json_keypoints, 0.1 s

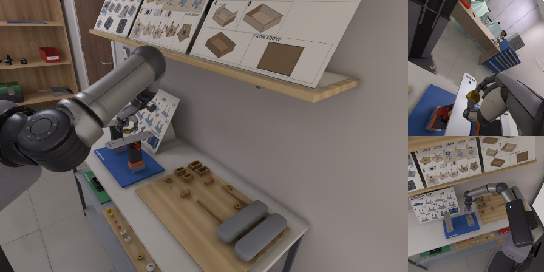R 495 -98 209, 1 0 -100, -44 90 0, 11, tips 14 22 91, 15 54 92, 6 38 53, -8 35 47. Base. Camera -292 -486 655, 88 9 -47, 13 -99 5
{"arm": {"points": [494.7, -98.7, 329.2, 502.4, -112.2, 209.1, 488.6, -84.1, 209.2], "thumb": [14.3, 21.8, 91.2], "index": [14.6, 53.8, 92.1], "middle": [5.6, 37.5, 52.9], "ring": [-8.5, 35.5, 46.8]}, "base": [0.0, 0.0, 0.000]}

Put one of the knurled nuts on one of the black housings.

{"arm": {"points": [493.5, -77.2, 321.7, 499.5, -84.9, 201.7, 488.7, -68.0, 201.8], "thumb": [14.3, 27.1, 88.7], "index": [15.9, 46.5, 88.5], "middle": [5.8, 37.0, 53.6], "ring": [-8.4, 35.5, 46.8]}}
